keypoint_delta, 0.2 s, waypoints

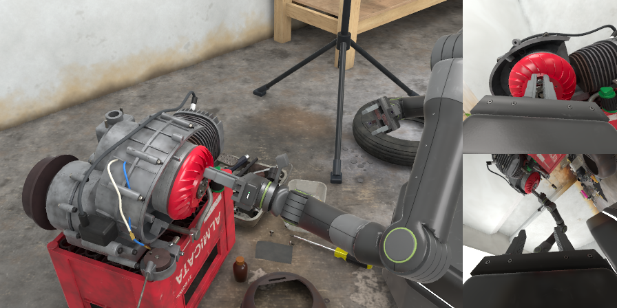R 391 802 1279, -63 -23 -74, 38 74 -56, 58. L -74 673 881, -90 -19 39, 26 48 84, 12. Camera 1117, -2 58 82, 100 4 0

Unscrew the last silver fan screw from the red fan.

R500500500 L499499496502485499497515502
